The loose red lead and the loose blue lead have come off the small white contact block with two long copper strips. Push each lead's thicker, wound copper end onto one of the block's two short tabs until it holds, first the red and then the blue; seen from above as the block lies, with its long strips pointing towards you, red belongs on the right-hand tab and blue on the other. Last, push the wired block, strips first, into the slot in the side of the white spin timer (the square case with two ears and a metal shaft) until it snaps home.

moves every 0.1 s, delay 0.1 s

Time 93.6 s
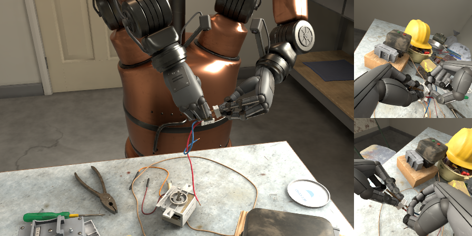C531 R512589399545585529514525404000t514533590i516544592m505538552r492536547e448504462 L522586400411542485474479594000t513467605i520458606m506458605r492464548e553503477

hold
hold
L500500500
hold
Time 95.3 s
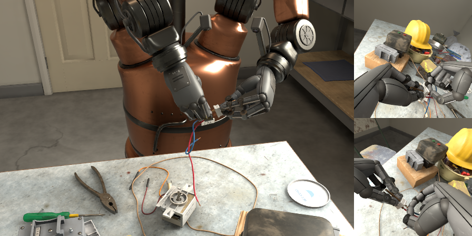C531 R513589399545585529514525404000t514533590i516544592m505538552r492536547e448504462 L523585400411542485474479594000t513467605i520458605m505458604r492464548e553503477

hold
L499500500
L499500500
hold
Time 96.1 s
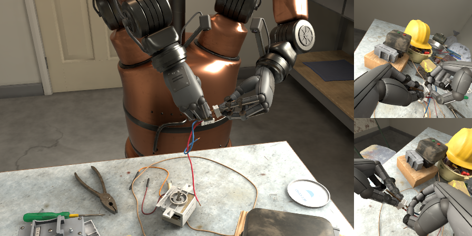C531 R513589399545584529514525404000t514533590i516544592m505538552r492536547e448504462 L522586400411542485474479594000t513467605i520458605m505458604r492464548e553503477

L500500500
L498500500t501492497m500502499
L498500500
hold
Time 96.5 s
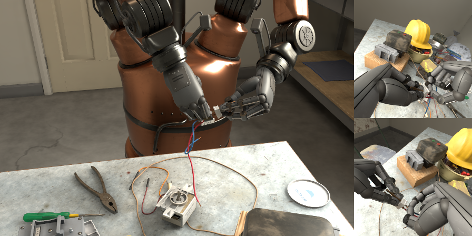C531 R513589399545585529514525404000t514533590i516544592m505538552r492536547e448504462 L522586400411542485474479594000t513467605i520458605m505457605r492464548e553503477

L499500500
hold
hold
hold
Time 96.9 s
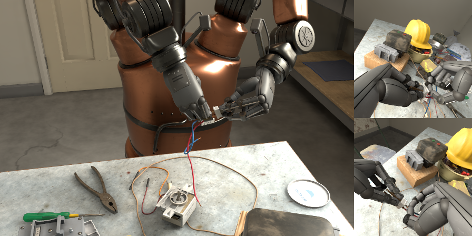C531 R512589399545585529514525404000t514533590i516544592m505538552r492536547e448504462 L522586400411542485474479594000t512466604i520458605m505457605r492464548e553503477

L501498501
L501496501
hold
L500499501
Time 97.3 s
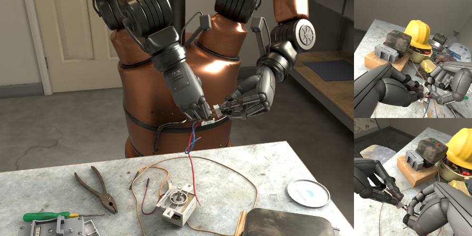C531 R513589399545585529514525404000t514533590i516544592m505538552r492536547e448504462 L522585400411542485474479594000t512466604i520458606m505457605r492464548e553503477

L499500500
L498500500
hold
hold
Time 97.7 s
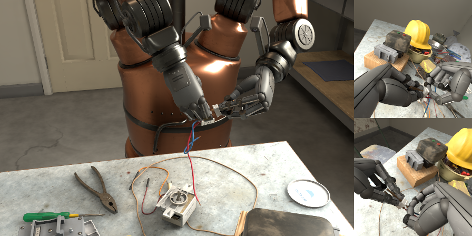C531 R512589399545585529514525404000t514533590i516544592m505538552r492536547e448504462 L522585400411542485474479594000t512466604i520458606m505457605r492464548e553503478

hold
hold
hold
L501500501
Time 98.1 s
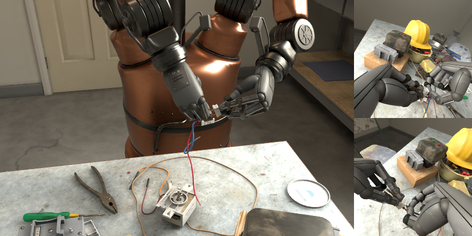C531 R513589399545585529514525404000t514533590i516544592m505538552r492536547e448504462 L522585400411542485474479594000t513466604i520458606m505457605r492464548e553503478

L502499501
hold
L500500500
L498501500
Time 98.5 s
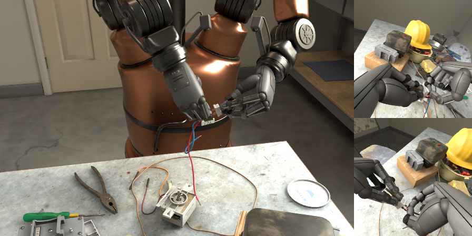C531 R513589399545585529514525404000t514533590i516544592m505538552r492536547e448504462 L522585400411542485474479594000t513466604i520458606m505457605r492464548e553503478

hold
hold
hold
L499500500
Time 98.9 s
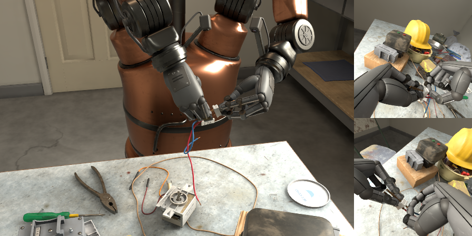C531 R513589399545585529514525404000t514533590i516544592m505538552r492536547e448504462 L522585400411542485474479594000t513466604i520458606m505457605r492464548e553503477

hold
hold
hold
hold
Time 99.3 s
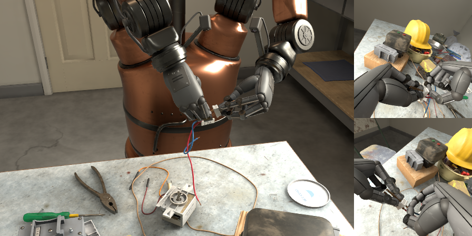C531 R512589399545585529514525404000t514533590i516544592m505538552r492536547e448504462 L522585400411542485474479594000t512466604i520458606m505457605r492464548e553503477

hold
L499499501
hold
hold
Lt501492498i500502499m500503499
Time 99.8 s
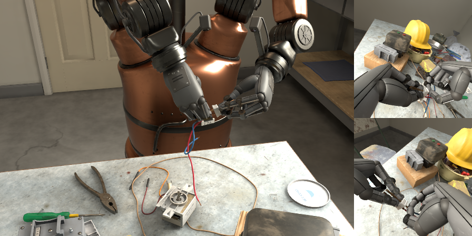C531 R512589399545585529514525404000t514533590i516544592m505538552r492536547e448504462 L522585400411542485474479594000t513466604i520457606m505457605r492464548e553503478

Lt501491497
L499499501t501490496i499503498m500504498
Li499502499r500500499
Lt501490497
